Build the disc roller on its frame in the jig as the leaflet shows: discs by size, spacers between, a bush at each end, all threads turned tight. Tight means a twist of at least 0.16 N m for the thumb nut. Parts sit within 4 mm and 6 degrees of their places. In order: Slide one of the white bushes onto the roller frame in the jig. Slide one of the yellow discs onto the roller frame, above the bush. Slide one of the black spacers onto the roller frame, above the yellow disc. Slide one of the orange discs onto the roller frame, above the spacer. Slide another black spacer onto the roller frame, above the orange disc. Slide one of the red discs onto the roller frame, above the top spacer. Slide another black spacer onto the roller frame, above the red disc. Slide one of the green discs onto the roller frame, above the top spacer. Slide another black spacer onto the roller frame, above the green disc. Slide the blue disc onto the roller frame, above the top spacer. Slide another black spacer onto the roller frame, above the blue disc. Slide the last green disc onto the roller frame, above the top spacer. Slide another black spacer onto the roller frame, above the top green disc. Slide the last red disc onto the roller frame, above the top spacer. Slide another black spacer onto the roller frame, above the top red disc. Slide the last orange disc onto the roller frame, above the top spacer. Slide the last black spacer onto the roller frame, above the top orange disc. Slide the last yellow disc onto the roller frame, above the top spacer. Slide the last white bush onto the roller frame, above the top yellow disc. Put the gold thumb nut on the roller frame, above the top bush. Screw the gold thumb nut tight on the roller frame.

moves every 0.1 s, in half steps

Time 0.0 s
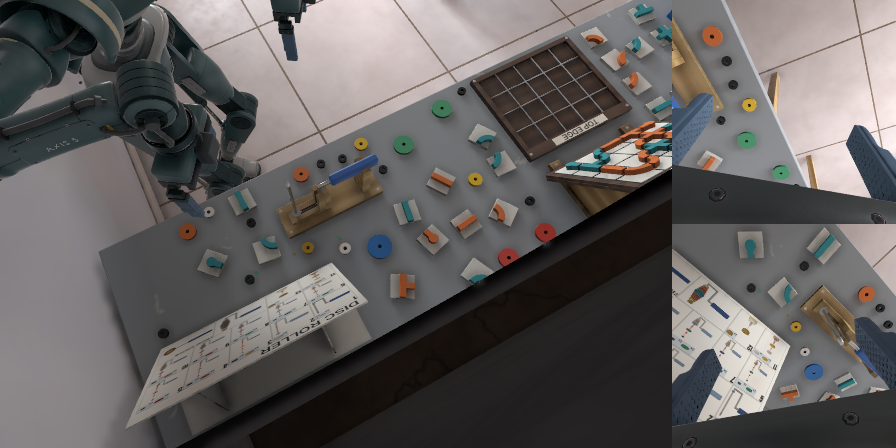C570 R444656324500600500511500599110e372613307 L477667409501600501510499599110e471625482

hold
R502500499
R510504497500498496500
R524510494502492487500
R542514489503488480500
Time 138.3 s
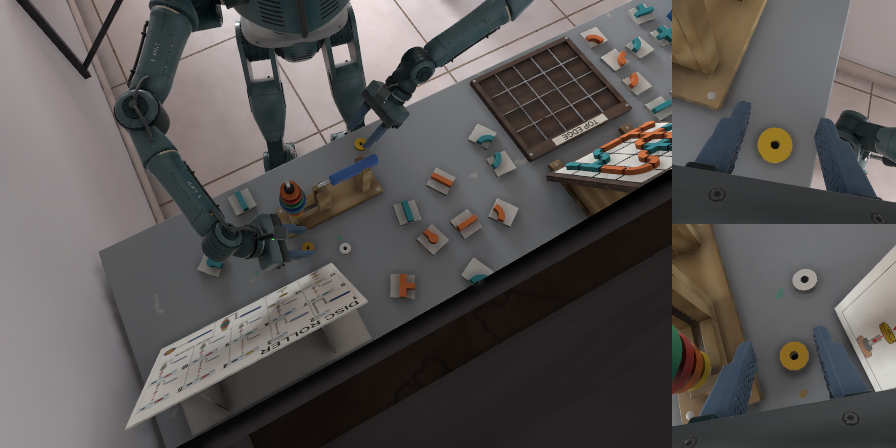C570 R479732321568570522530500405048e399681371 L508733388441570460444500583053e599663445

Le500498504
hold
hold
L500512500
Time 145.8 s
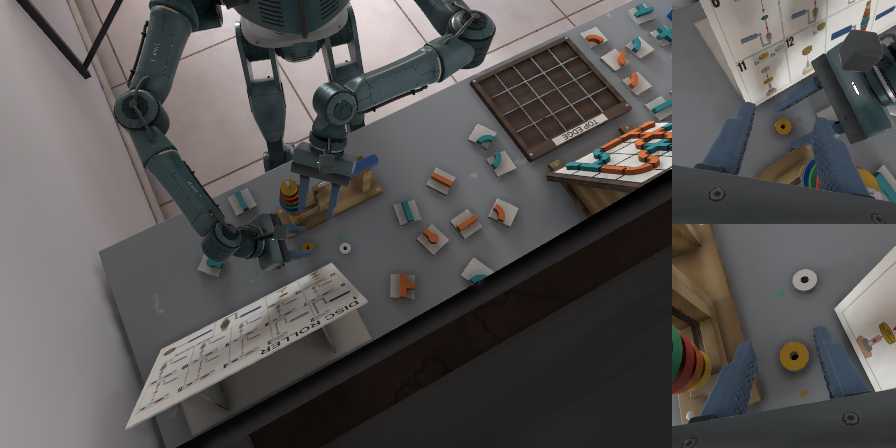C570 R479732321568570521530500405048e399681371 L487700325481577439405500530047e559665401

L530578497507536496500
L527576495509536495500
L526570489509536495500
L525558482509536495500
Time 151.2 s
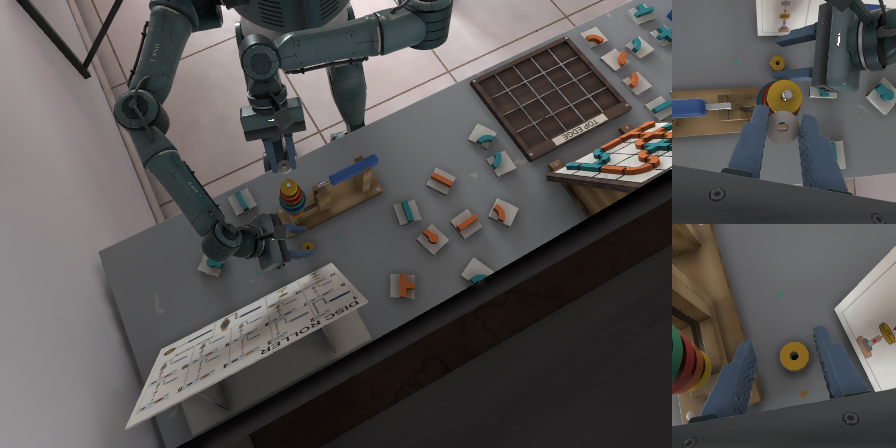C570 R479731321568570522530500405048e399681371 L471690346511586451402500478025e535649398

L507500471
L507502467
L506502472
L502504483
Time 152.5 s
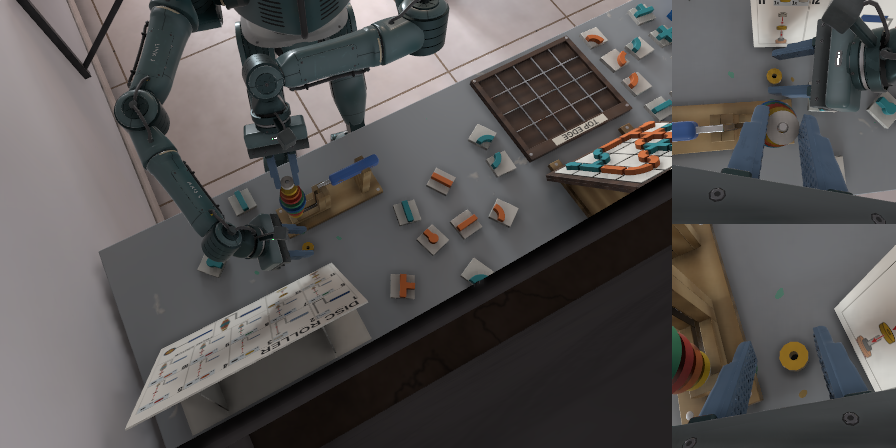C570 R479732321568570521530500405048e400681371 L472694339511586451402500478025e534652397

R508534498 L500516500
R506532499500500500493 L500512500
R504528498
R502522499
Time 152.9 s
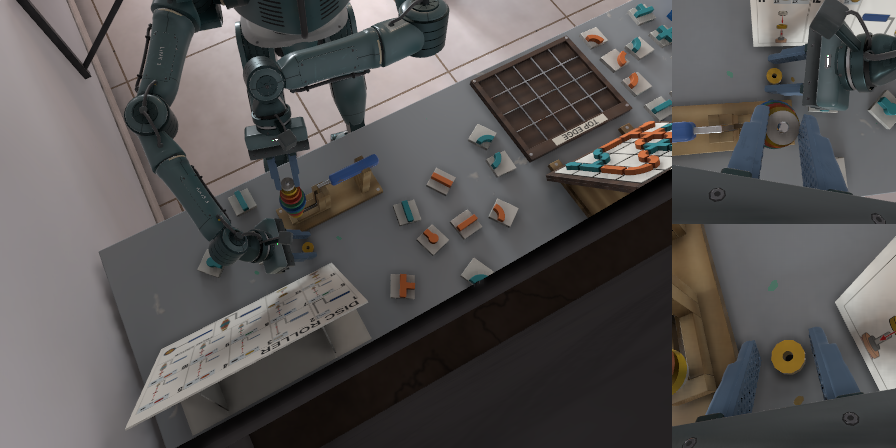C570 R480739321568570522530500405041e403685371 L472696339511586450402500478025e534652397

hold
R500504500
R500502500500500500475 L500510500502500499510
hold
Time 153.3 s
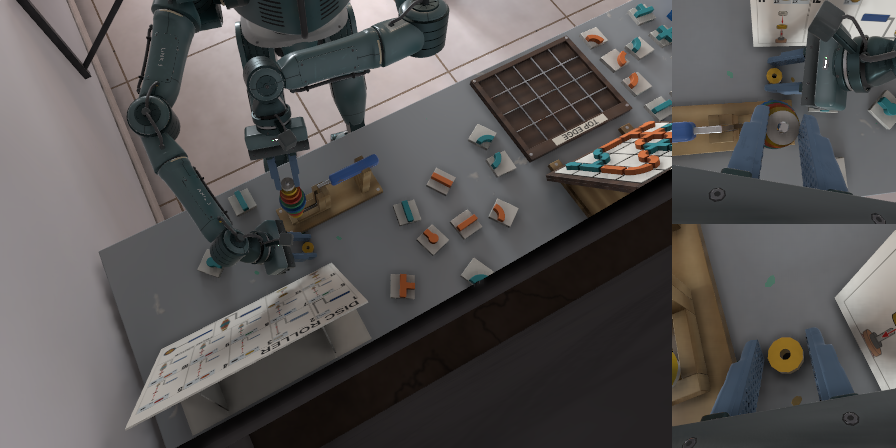C570 R480740321568570521530500405032e403686371 L472696339511586451402500478028e534652397

hold
hold
R499496498 L500496504
R496476500e494478497 L499490519
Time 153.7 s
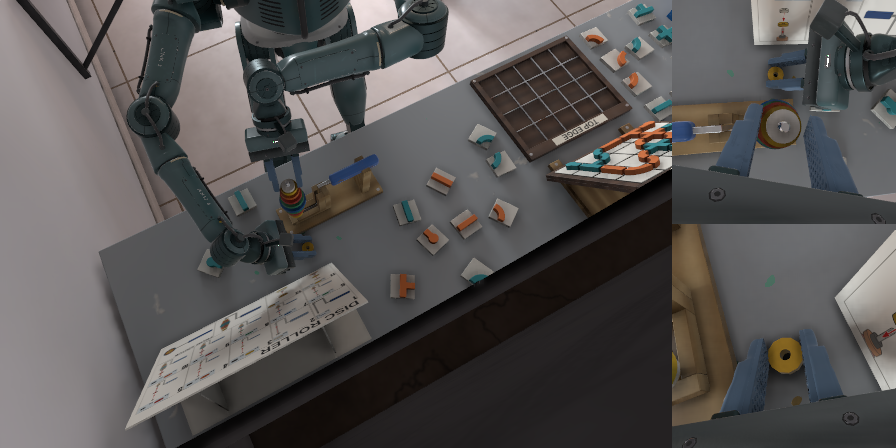C570 R480740321568570521530500405027e403686371 L472697339511586451402500478035e534653397

R490452498498502501500 L499484537496504500500
R474430498498506501500 L515492558490510498500
R458420497500508500500 L533510571483516498500
R450412499502508499500 L552528572480518497500e585496523
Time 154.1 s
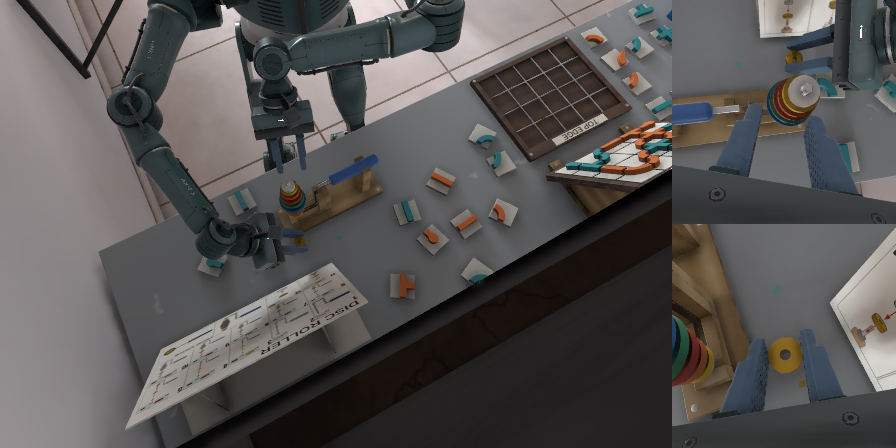C570 R475728321568571519527500404027e395678371 L475696350509583444401500484035e543650399

R451408506500510500500 L560542570480518497500e587504527
R456408514500512500500 L562546566481516499500e580512528
R461408521500512500500 L556544563484514499500
R469406530502512499500 L547538554486512499500
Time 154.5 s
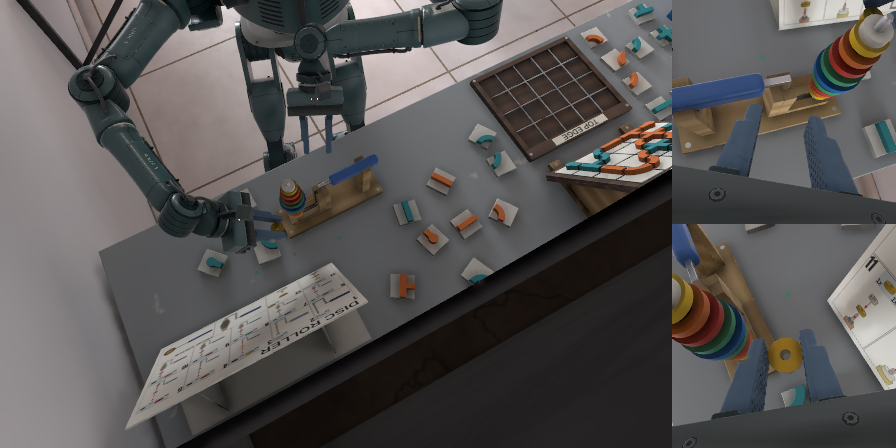C570 R466708323570571513519499402027e382668376 L488705364502574432400499496035e560652404

R479410541502512499500 L532528539490510498500
R491420552500514500500 L517516523
R502432560500514500500
R513456559500512500500
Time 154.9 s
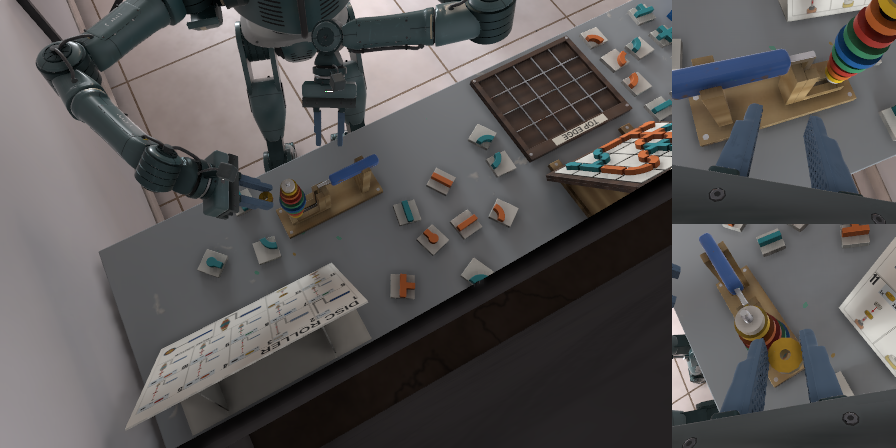C570 R464691334571571506509500400027e371660383 L492708369499571429400500501035e566655406

R518478547500508500500
R514492526
Re501490502
hold
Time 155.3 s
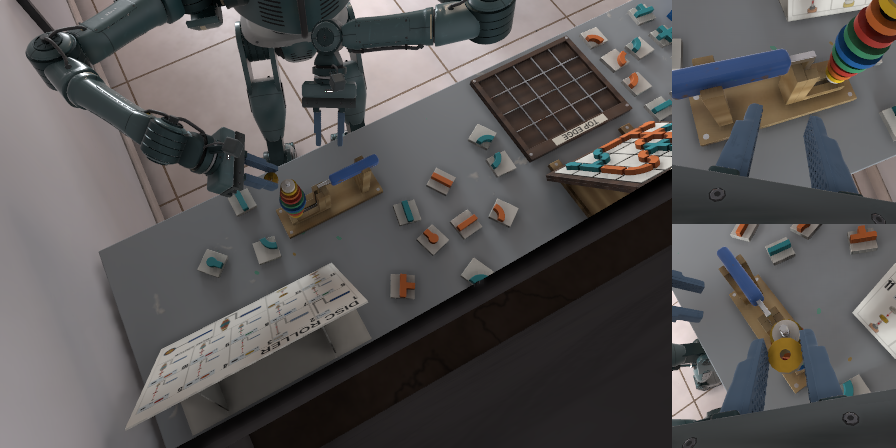C570 R466689340571571503505500400027e369658385 L492708369499571429400500501035e566655406

hold
R516500501
R530500502
R533502503
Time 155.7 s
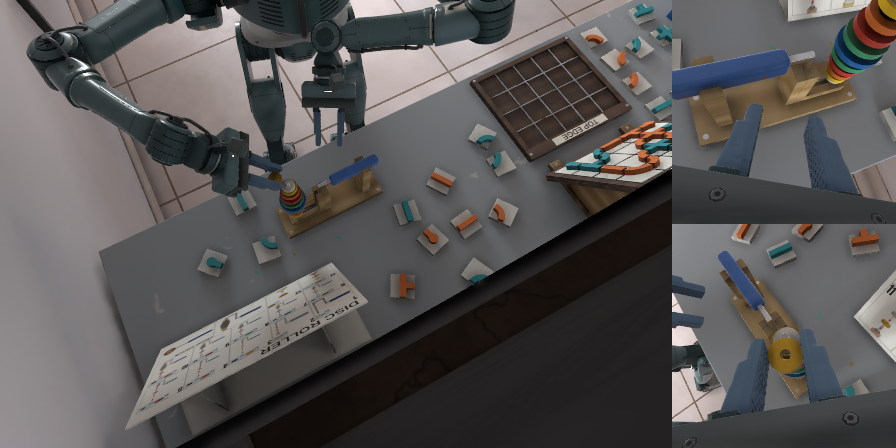C570 R469689340571571504505500400027e371657384 L492708369499571429400500501035e565655406

R526504502
R516504501
R507506501
R503514501
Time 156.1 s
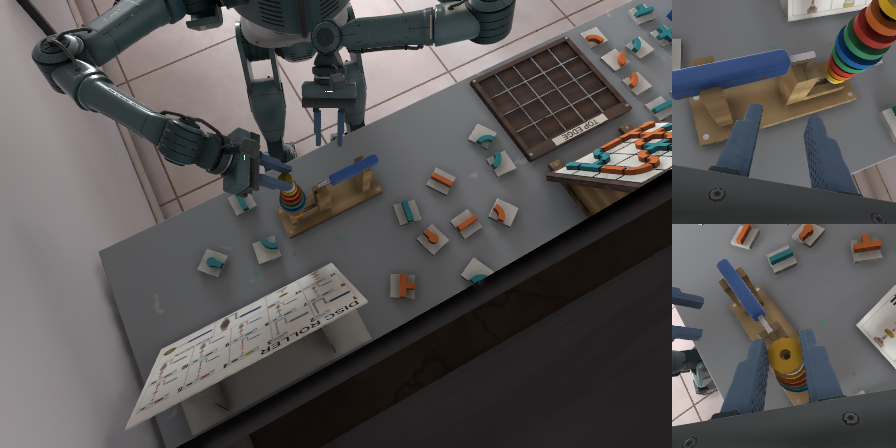C570 R473689341571571503505500400027e373657382 L492708369499571429400500501035e565655406

R501522502
R500520500
R498520501502500504500
hold
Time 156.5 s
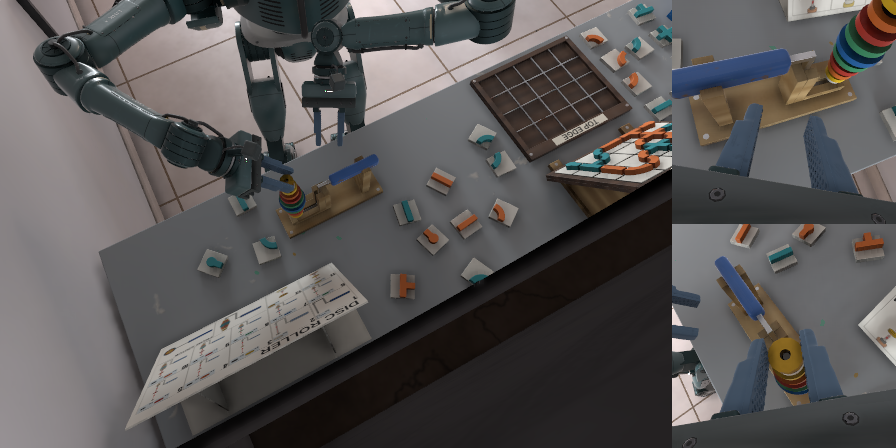C570 R473692341571570503505500400027e373658382 L492708369499571429400500501035e566655406

R497506499
hold
R499504498
R497502499501500502513
hold
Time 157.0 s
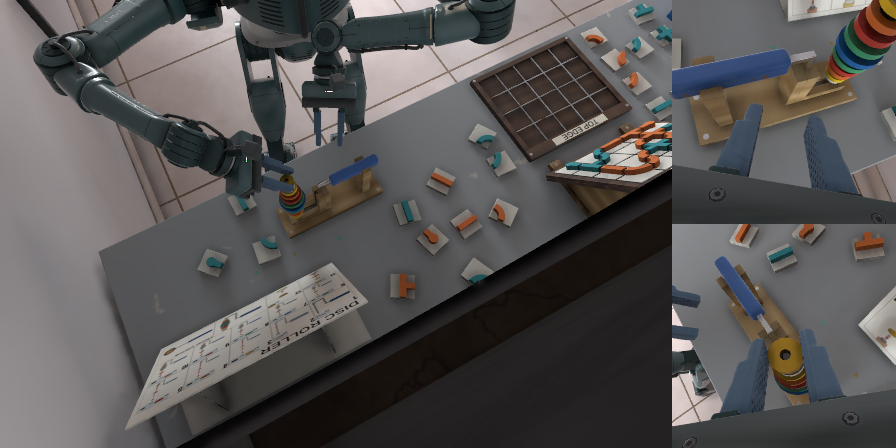C570 R473692341571571504505500400031e373658382 L492708369499571429400500501035e566655406

hold
hold
hold
R500500500499500512500
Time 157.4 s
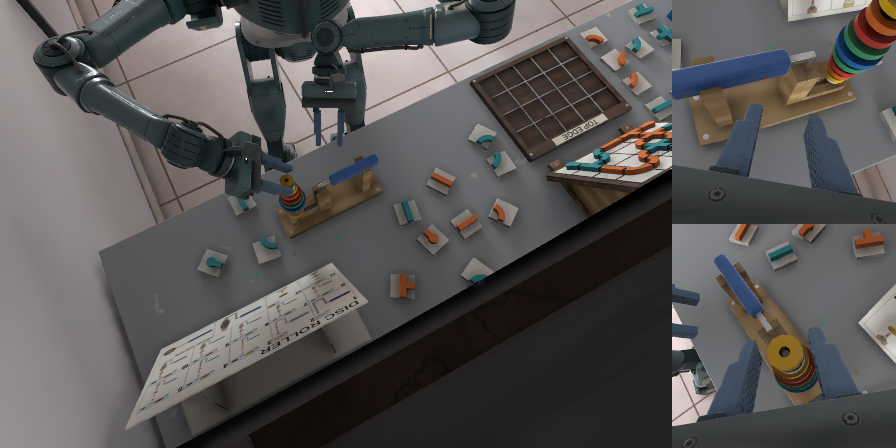C570 R473692341570571504505500400040e373658382 L492708369499571429400500501035e566655406

R500502500498500526500
R500502500497500533500
R497502499498500535500
R496502497499500537500
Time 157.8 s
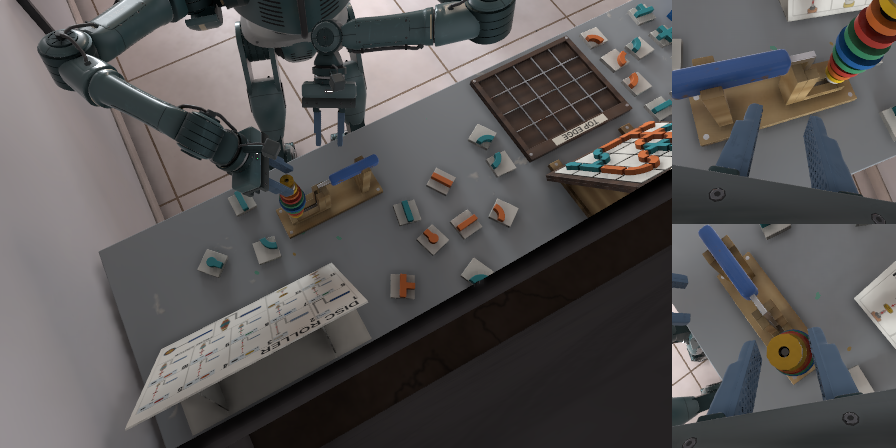C570 R473692341552586503505500400040e380651380 L492708369499571429400500501035e566655406

R497502499497500538500e554452492
R498502501497500538500
R496502500497500538500
R497504499497500538500
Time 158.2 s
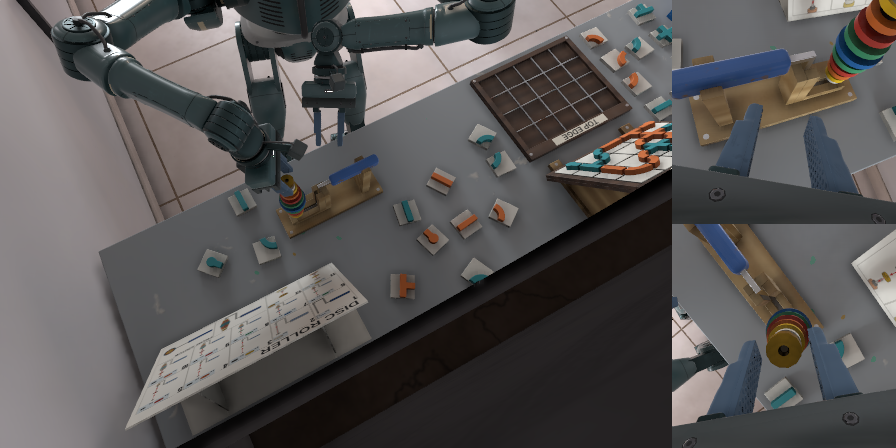C570 R472693341527596502505500400040e391643378 L492708369499571429400500501035e565655406

R497502499496500536500
R496502502498500535500
R496502500498498535500
R497504499497466524500
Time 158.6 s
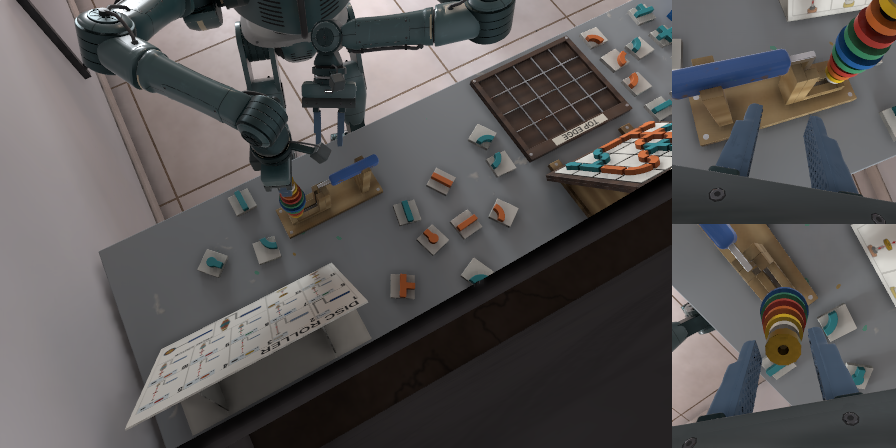C570 R471694341502600500507500400040e403638377 L492708369499571429400500501035e565655406

R500502500498422510500
R500502500500398500500
R500500500500396500500e497512495
R500500500500426500500
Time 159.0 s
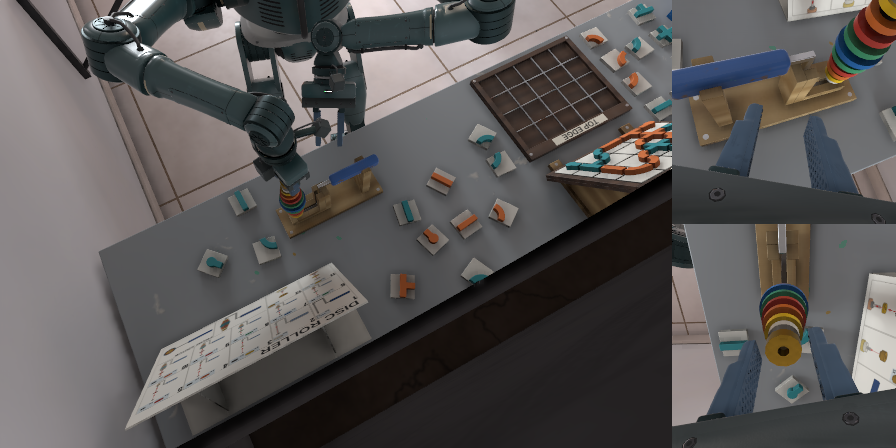C570 R471694341500600500569500428040e405641376 L492708369499571429400500501035e565655406

R500500500500466500500
hold
hold
hold
R501502502500502500475
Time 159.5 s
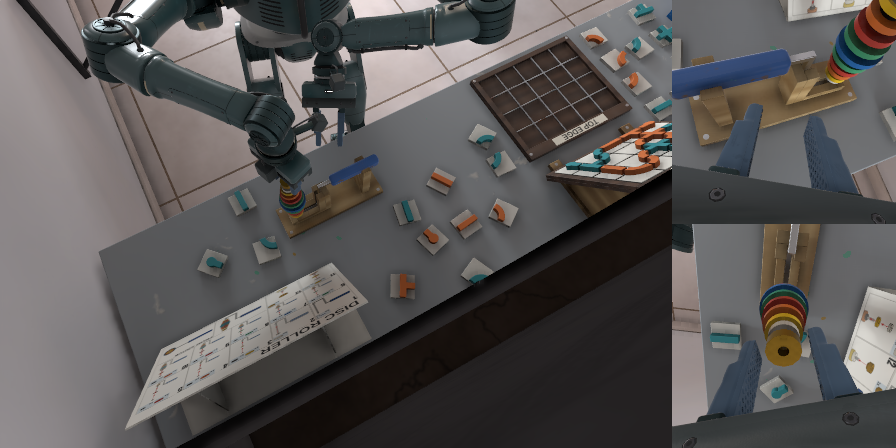C570 R471694341500600500574500433040e405641376 L492708369499571429400500501035e566655406

hold
hold
hold
R500500500500506500500
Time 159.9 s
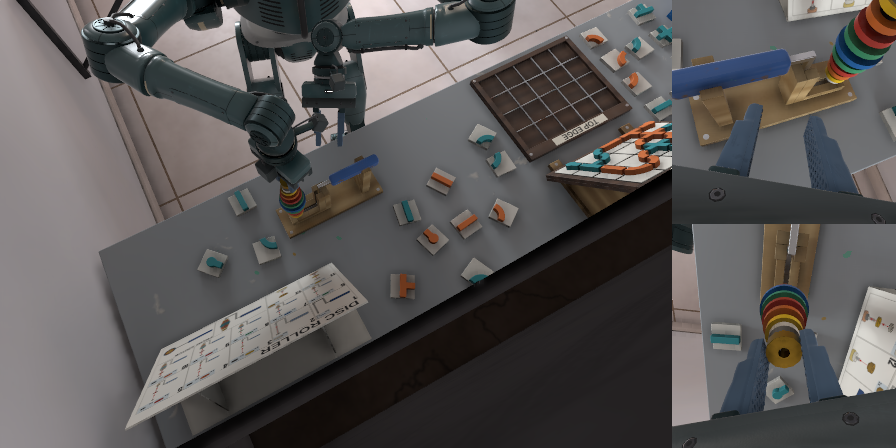C570 R471694341500600500574500432027e405641376 L492708369499571429400500501035e566655406

R500500500500542500500
R500500500500580500500
R500500500500602500500e505480509
R500500500500606500500
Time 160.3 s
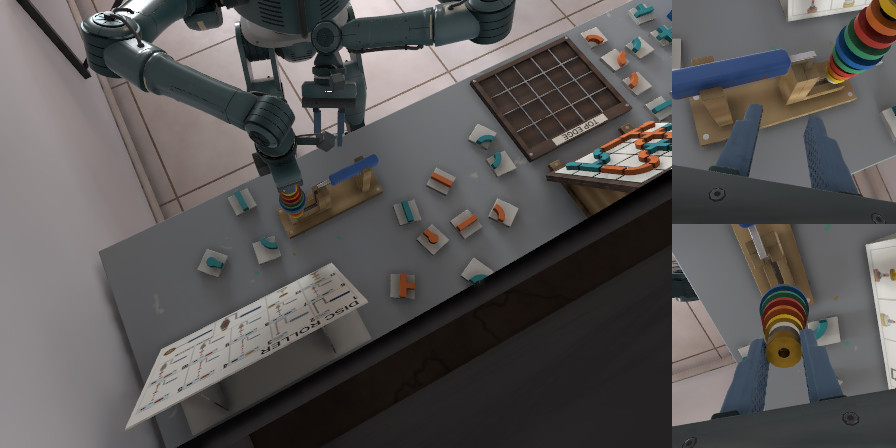C570 R471694341500600500525500403027e405639376 L492708369499571429400500501035e566655406

R500500500498606501500
R500500500498604501500
R500500500498604501500
R500500500498604501500e508478511
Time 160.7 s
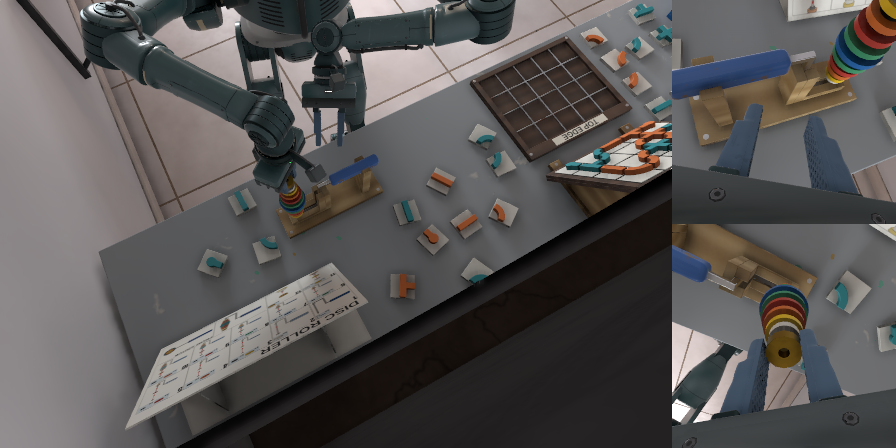C570 R471694341500600500452500412027e406636378 L492708369499571429400500501035e565655406

R500500500498606501500
R500500500498606501500
R500500500499606503500
R501500502499608503500e514474513
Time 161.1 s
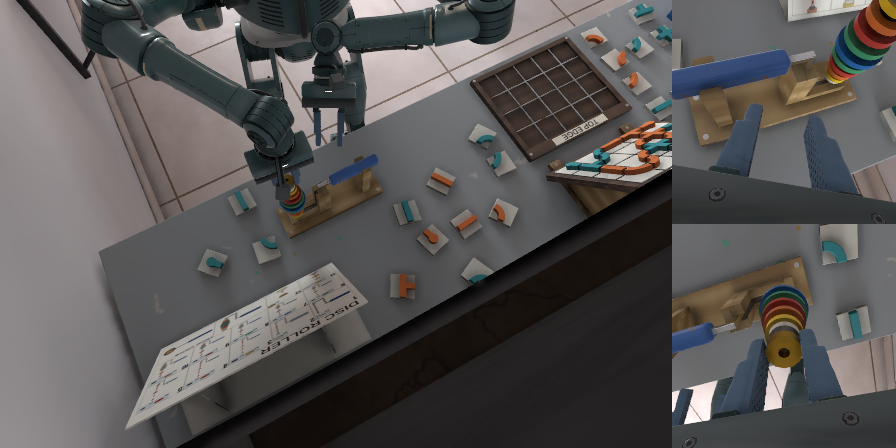C570 R471694341501600501405501470027e408632380 L492708369499571429400500501035e566655406

R501500502499606503500
R501500502498606501500
R502500499499604503500e507494505
R503500501499606503500e503502501
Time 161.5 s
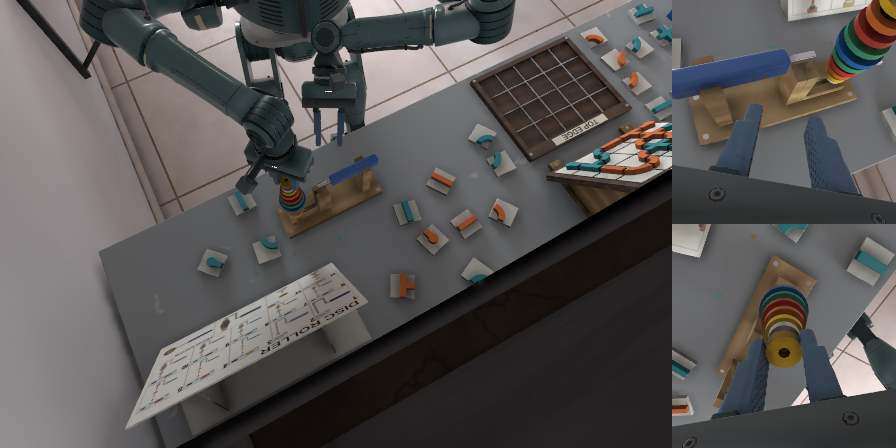C570 R471694341500600500410500543027e410628382 L492709369499571429400500501035e565655406

R501500502499606503500
R501500502498606501500e500500500
R501500502500606500500
R501500502500604500500
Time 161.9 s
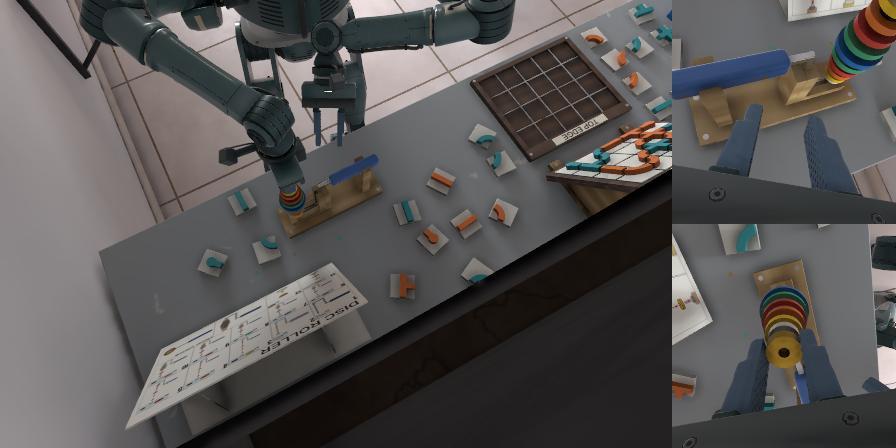C570 R471694341500600500465500594027e410628383 L492708369499571429400500501035e566655406

R503500501500604500500
R503500501500598500510
R503500501500564500509
R503500501500524500500
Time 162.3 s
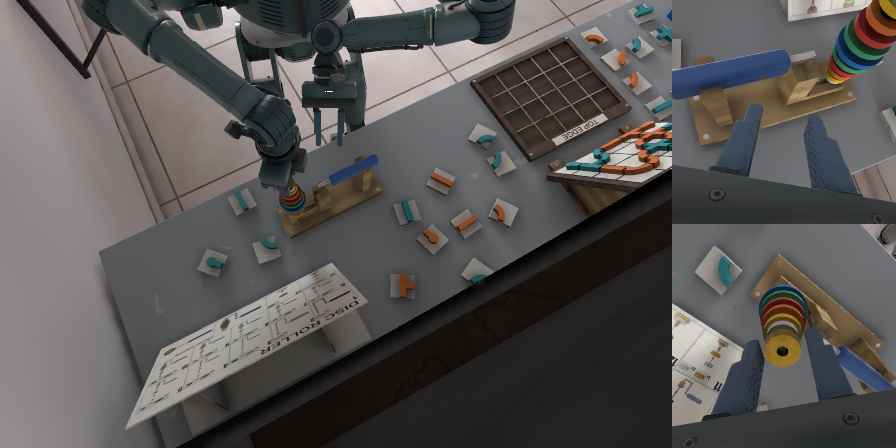C570 R472694341500600500520500598036e413624385 L492708369499571429400500501035e566655406

hold
hold
hold
R500500500500456500500
R500500500500412500500
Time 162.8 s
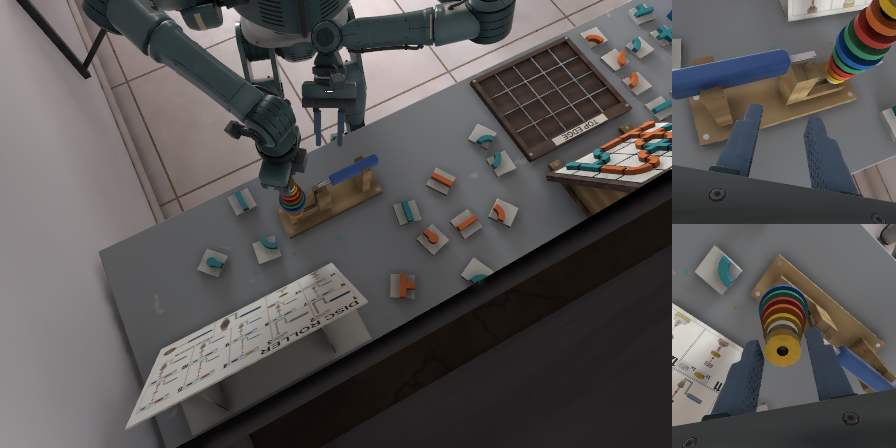C570 R472694341500600500511500599036e413625384 L492708369499571429400500501035e566655406

R497500499502392499500
R497500499502392499500
R500500500500390500500
R500500500500392500500
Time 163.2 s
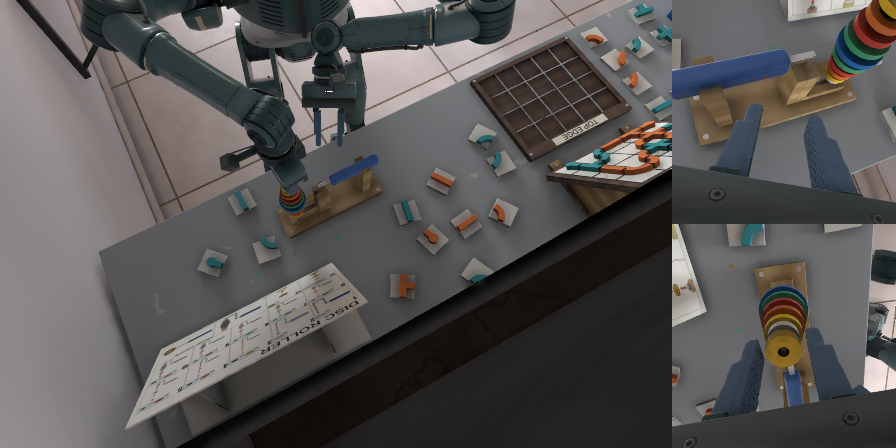C570 R471694341500600500437500578036e409630381 L492708369499571429400500501035e566655406

R500500500500392500500
R499500498502392499500
R500500500502392499500
R502500499500392500500
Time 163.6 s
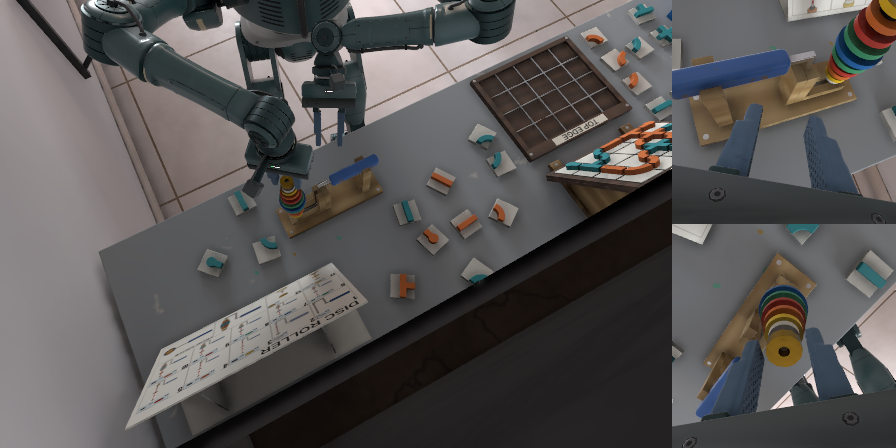C570 R471694341500600500401500511036e407635378 L492708369499571429400500501035e566655406

R500500500500390500500
R500502500502390499500e494514494
R500500500502392499500
R500500500500390500500
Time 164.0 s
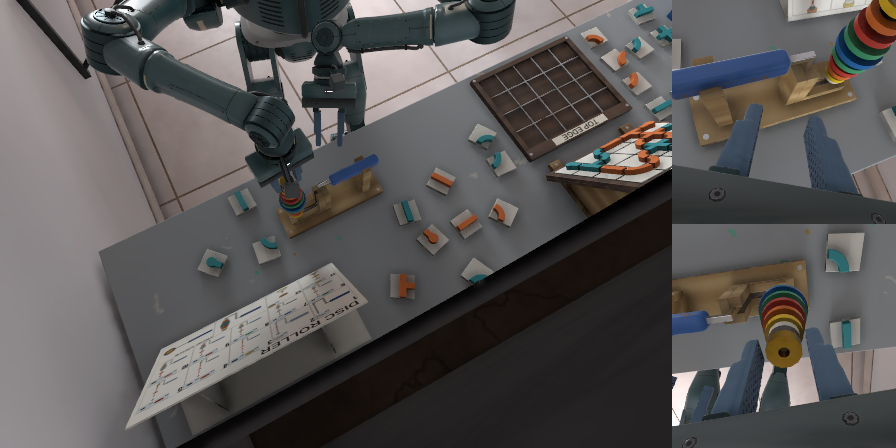C570 R471694341500600500422500438036e406638377 L492708369499571429400500501035e566655406

R500500500500390500500
R500500500502390499500
R500500500502392499500
R500500500502392499500
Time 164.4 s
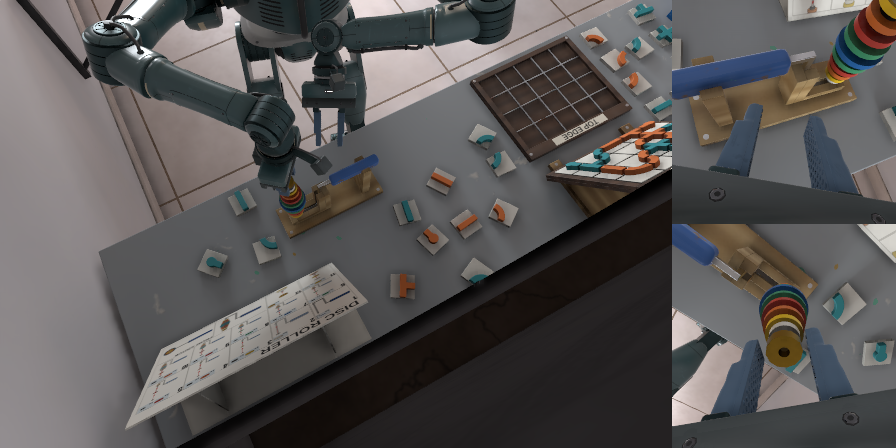C570 R471694341500600500489500401036e405643375 L492708369499571429400500501035e566655406

R500500500502390499500e498510496
R500502500500392500500
R500500500500392500500
R500500500502392499500
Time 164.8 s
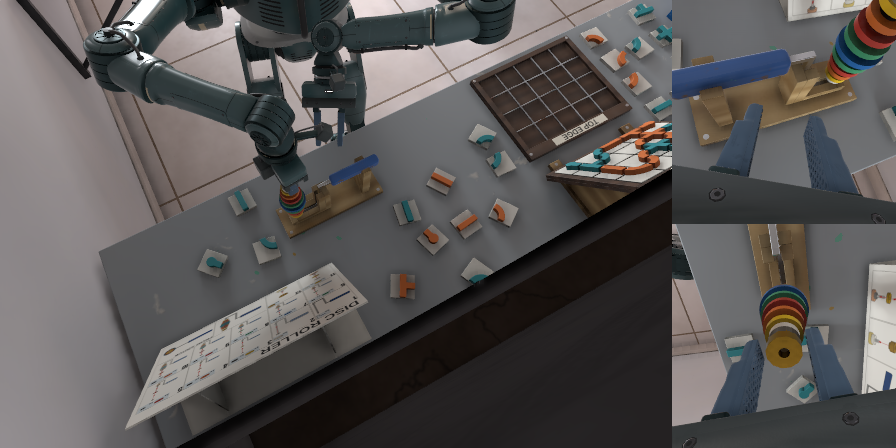C570 R471694341500600500562500422036e404645374 L492708369499571429400500501035e566655406

R500500500502390499500
R500502500500390500500
R500500500500392500500e501508497
R500500500502392499500
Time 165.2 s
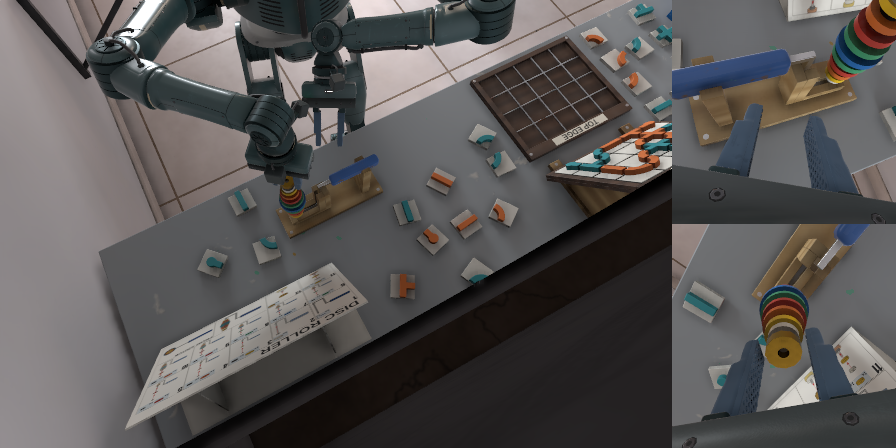C570 R471694341500600500599500489036e404648373 L492708369499571429400500501035e566655406

R500500500502390499500
R500500500500398500500
R500500500500436500500
R500500500500474500500
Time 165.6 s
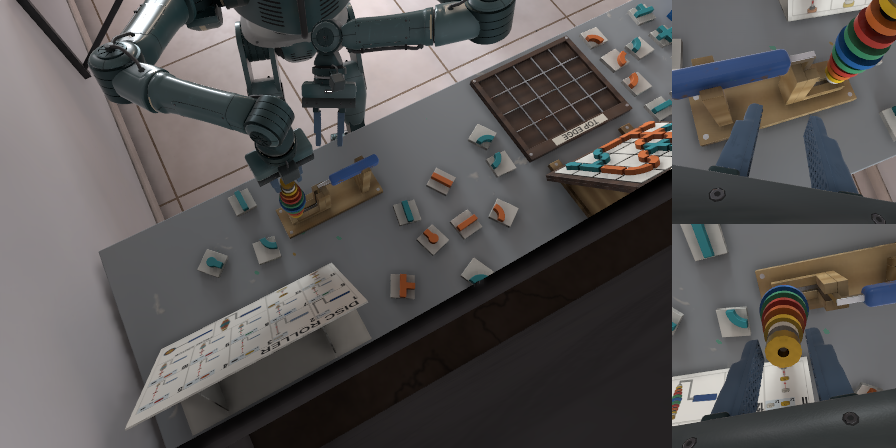C570 R471694341500600500585500553036e404651372 L492708369499571429400500501035e566655406

hold
hold
R500500500500500500479
hold
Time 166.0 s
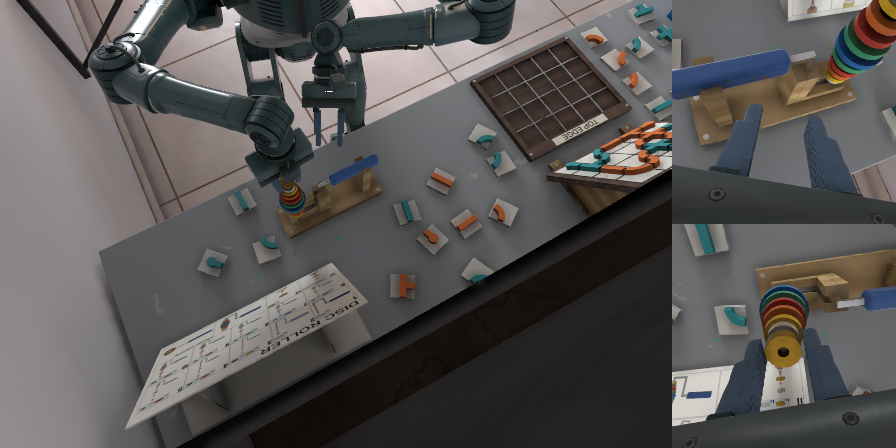C570 R471694341500600500584500555028e404651372 L492708369499571429400500501035e566655406

hold
hold
R500500500500508500500
R500500500500544500500
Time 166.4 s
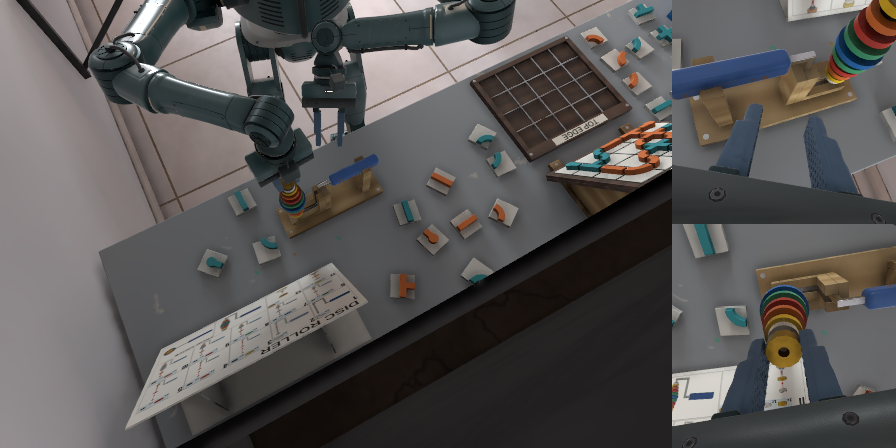C570 R471694341500600500586500551027e404651372 L492708369499571429400500501035e566655406

R500500500498584501500e502486504
R500500500498604501500
R501500502498608501500
R501500502500606500500
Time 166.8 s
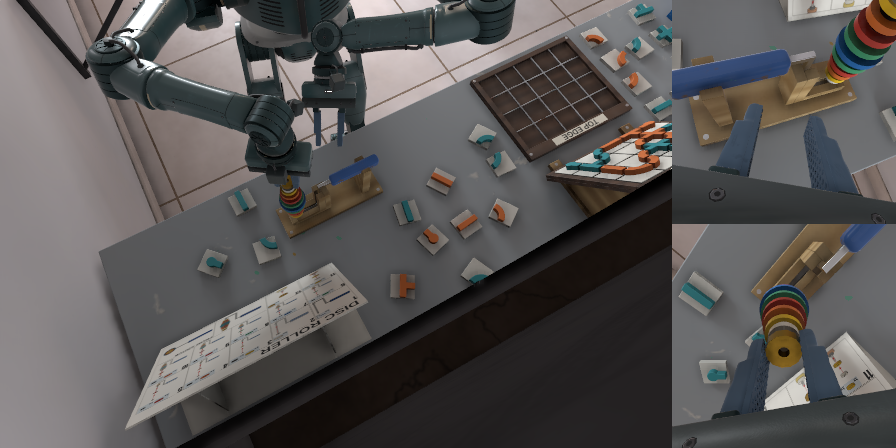C570 R471694341500600500598500480027e404649373 L492708369499571429400500501035e566655406

R501500502500608500500e503482505
R500500500501610502500
R500500500501606502500
R501500502498608501500
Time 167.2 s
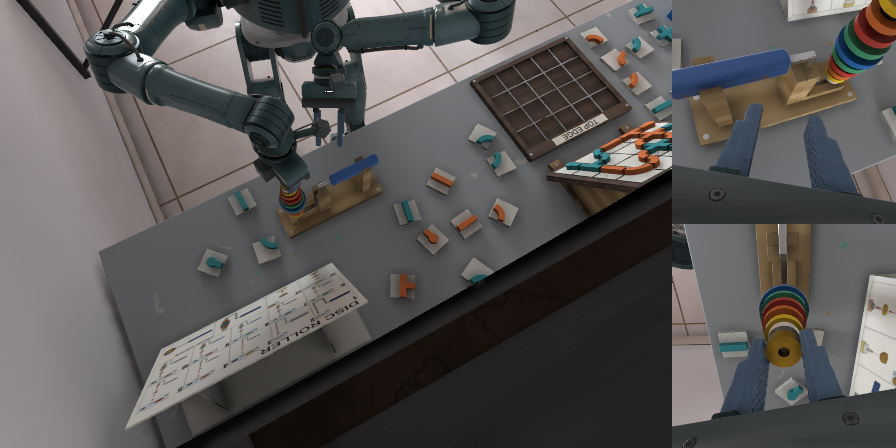C570 R471694341500600500556500417027e404646374 L492708369499571429400500501035e566655406

R501500502498608501500
R501500502500610500500e505484504
R502500499500608500500
R502500499500610500500
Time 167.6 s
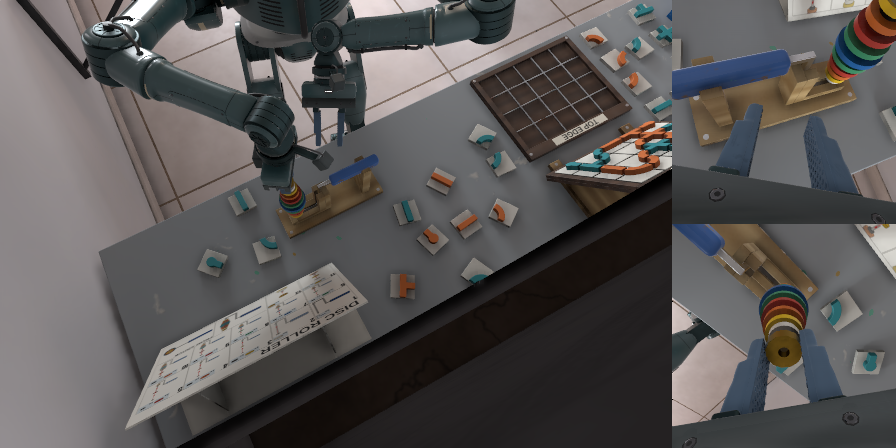C570 R471695341500600500481500402027e405643375 L492708369499571429400500501035e566655406

R500500500500608500500e506478508
R501500502498606501500
R501500502498608501500
R500500500498610501500
